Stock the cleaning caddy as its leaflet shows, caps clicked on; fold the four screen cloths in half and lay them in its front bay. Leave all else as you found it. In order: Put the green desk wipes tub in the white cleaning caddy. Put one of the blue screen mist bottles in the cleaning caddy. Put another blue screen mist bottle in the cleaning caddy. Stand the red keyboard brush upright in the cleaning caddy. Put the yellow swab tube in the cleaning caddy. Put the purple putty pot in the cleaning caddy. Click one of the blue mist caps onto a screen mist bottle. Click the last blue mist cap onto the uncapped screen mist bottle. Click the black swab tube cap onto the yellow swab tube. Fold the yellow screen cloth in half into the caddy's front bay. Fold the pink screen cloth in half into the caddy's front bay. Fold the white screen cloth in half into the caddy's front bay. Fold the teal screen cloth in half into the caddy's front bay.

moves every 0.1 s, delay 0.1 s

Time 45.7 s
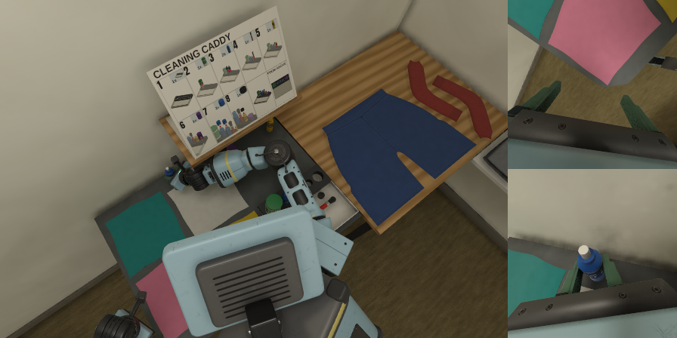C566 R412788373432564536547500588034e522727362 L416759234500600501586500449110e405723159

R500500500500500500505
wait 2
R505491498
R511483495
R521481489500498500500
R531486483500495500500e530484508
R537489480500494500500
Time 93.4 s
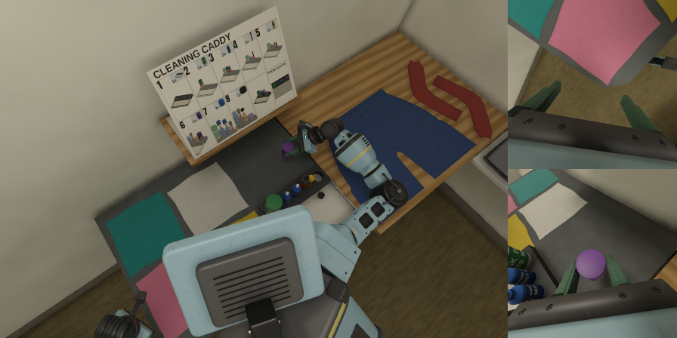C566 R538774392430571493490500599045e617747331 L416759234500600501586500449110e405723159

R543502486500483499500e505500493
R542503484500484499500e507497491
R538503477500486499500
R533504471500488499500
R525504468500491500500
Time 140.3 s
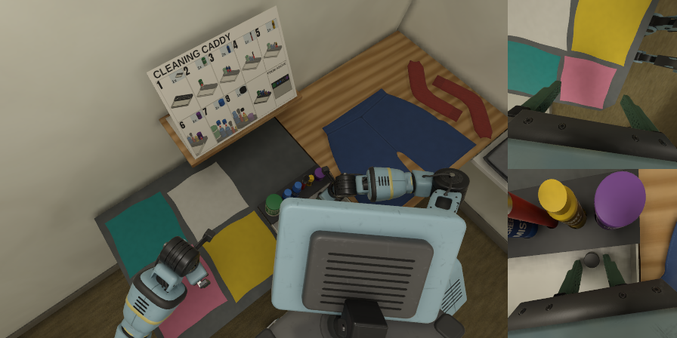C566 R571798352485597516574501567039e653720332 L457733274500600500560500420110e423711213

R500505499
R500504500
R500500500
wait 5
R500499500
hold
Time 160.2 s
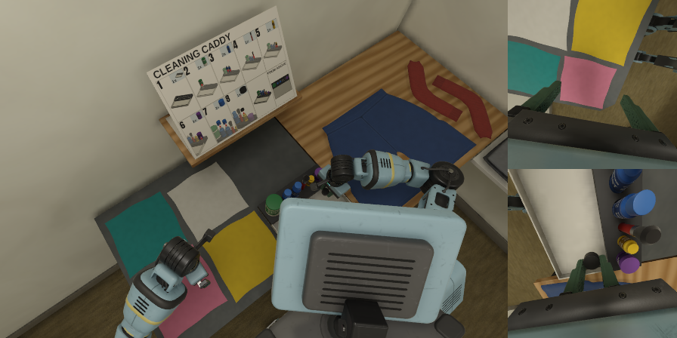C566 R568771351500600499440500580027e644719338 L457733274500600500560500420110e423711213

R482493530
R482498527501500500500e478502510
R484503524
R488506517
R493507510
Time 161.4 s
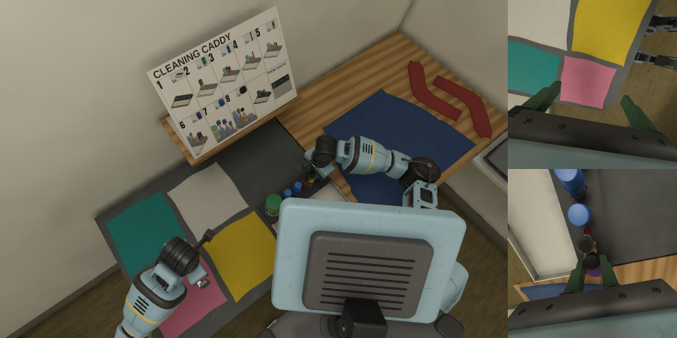C566 R558772365500600500440500580027e632721343 L457733274500600500560500420110e423711213

R501504499
R501505499
R500506499
R500506499
R500506500
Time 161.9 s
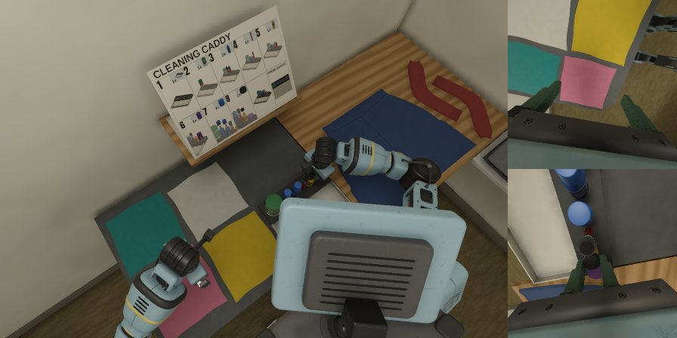C566 R558775364500600500440500580027e633722343 L457733274500600500560500420110e423711213

R500505500
R500506500
R500506500
R500506500
R500505500
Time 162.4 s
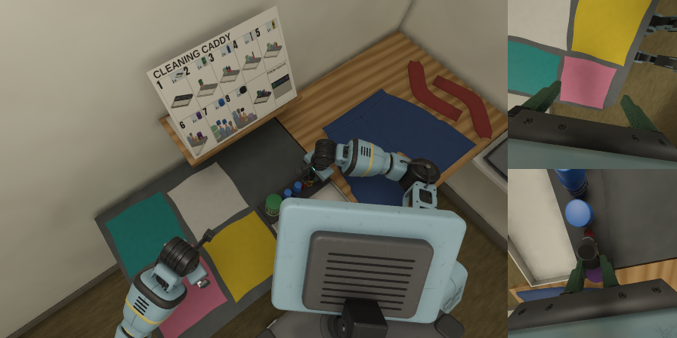C566 R559777364500600500440500580027e633723343 L457733274500600500560500420110e423711213

R500500500
hold
hold
hold
hold
hold
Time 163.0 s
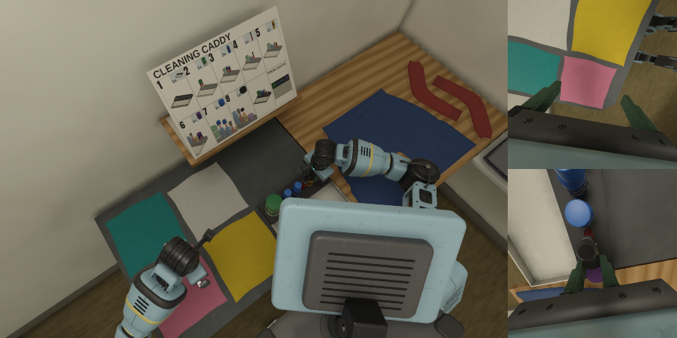C566 R559777364500600500440500580027e633723343 L457733274500600500560500420110e423711213

hold
R501500500
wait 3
R500501500
R500504500
R500507500
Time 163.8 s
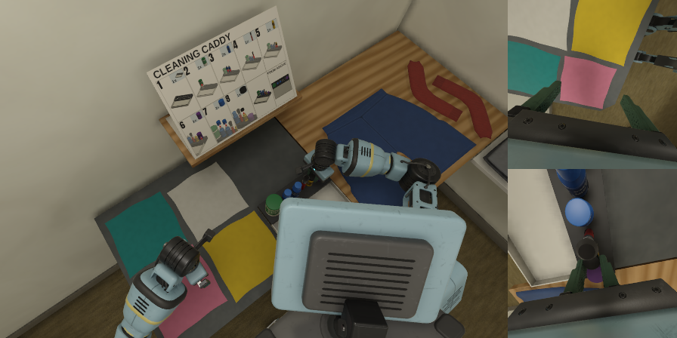C566 R559778364500600500440500580027e633723342 L457733274500600500560500420110e423711213

R500507501
R500507501
R500508500
hold
hold
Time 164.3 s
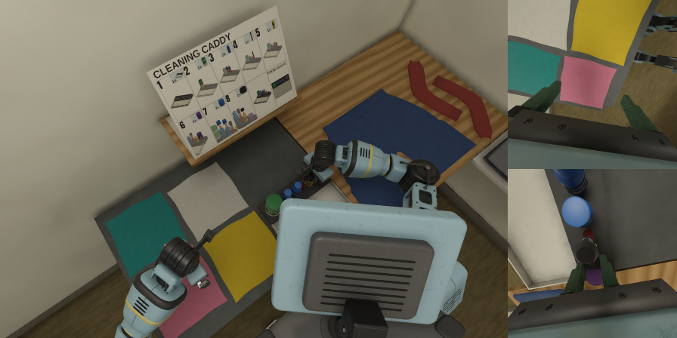C566 R559780364499600500440500580027e633724342 L457733274500600500560500420110e423711213

hold
hold
R500508500
hold
hold
R501507500
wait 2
R500500500
hold
R500498500
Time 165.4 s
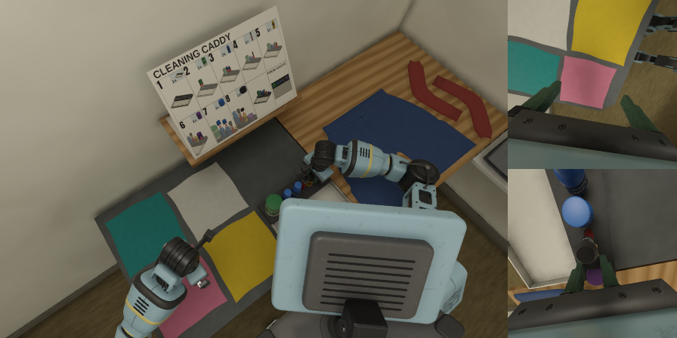C566 R559780365500600500440500580027e633724342 L457734275500600500560500420110e423711213

R501496499
hold
R500498500
hold
hold
hold
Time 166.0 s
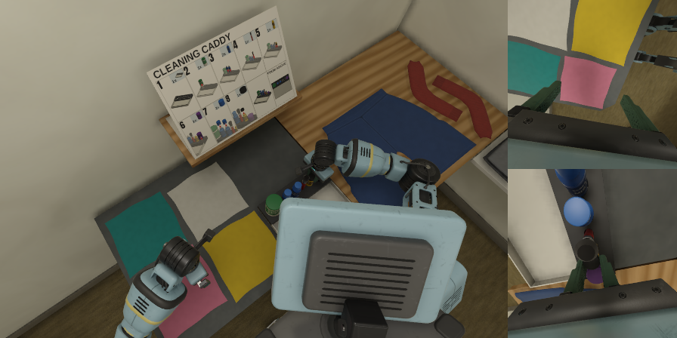C566 R559778364500600500440500580027e633724342 L457733275500600500560500420110e423711213

R500502500
R500503500
R500503500
R500502500500500500515
hold
hold
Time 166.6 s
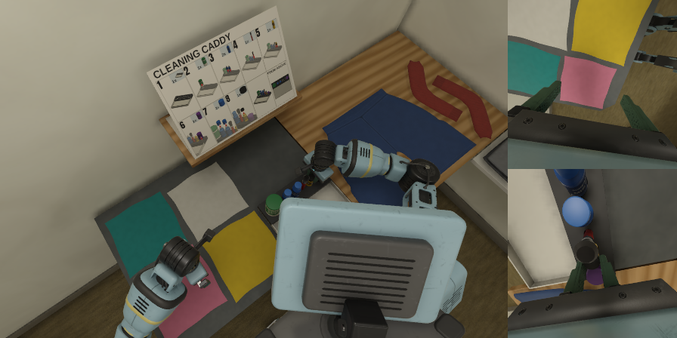C566 R559780364500600500440500580040e633724342 L457733274500600500560500420110e423711213

hold
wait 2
R500483500500500500504
R500465500500500500508
R500455500
R501460499
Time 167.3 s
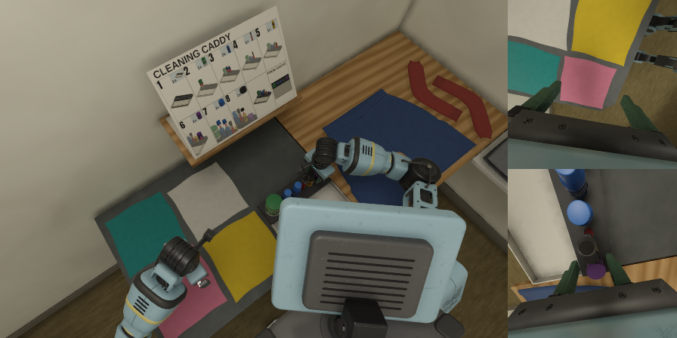C566 R559770364499600500440500580050e633720343 L457733275500600500560500420110e423711213

R501476500500500499500
R500492500
hold
hold
B498498500
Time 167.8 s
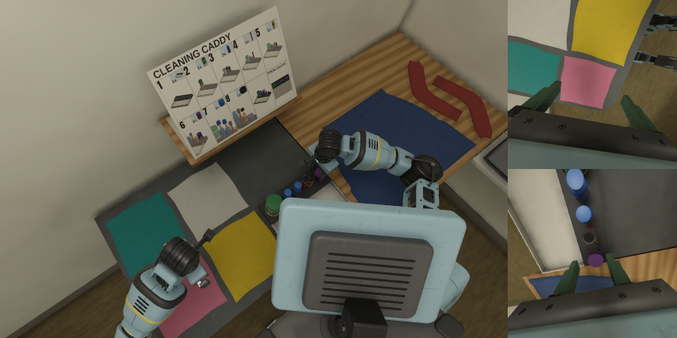C566 R559761364500600500440500580050e632719344 L457734275500600500560500420110e423711213

B493493500
R501500500 B486485500
B478478500
B472473501
B468469501
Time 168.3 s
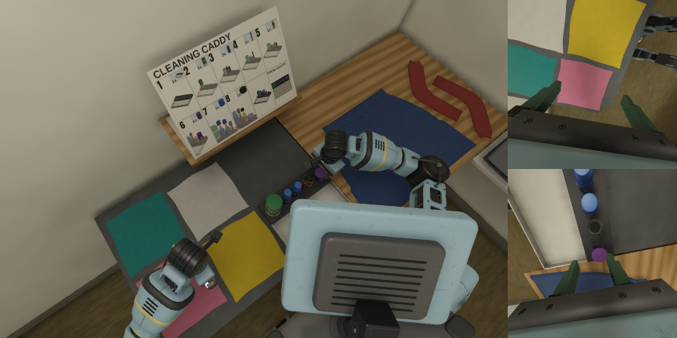C566 R568761363500600500440500580050e644719342 L466734273500600500560500420110e435711211

B468467501
B469468500
B471470500
B475475500
B481481501
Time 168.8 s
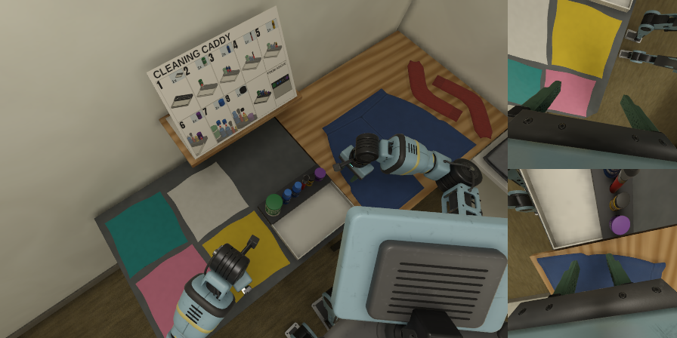C566 R592761360500600500440500580050e667719339 L490733270500600500561500420110e458711208

B489489500
hold
hold
hold
hold
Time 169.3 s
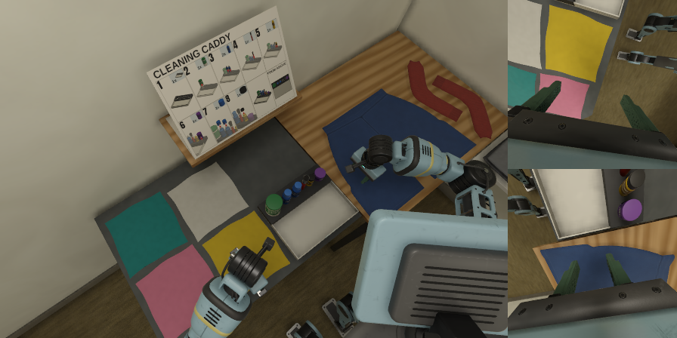C566 R597761359500600500440500580050e670719339 L495734269500600500561500420110e462711207

hold
hold
hold
R491500494 L496505501500500500494
R482501487 L493510502500500500482e498498493
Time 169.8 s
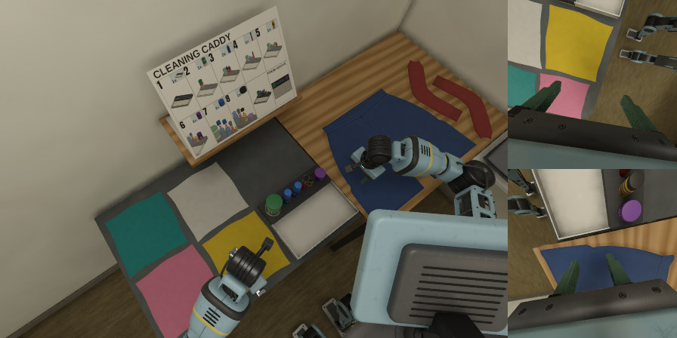C566 R597761359500600500440500580050e669719339 L495734269500600500560500420109e462712207

R472501480 L490515503e497495490
R465501476500501500500 L487518504500501500488e497494490
R462502474 L486520504e497495489
R462502474 L485521504500500500488e497495489
R462501474e465497506 L486520505e498495491
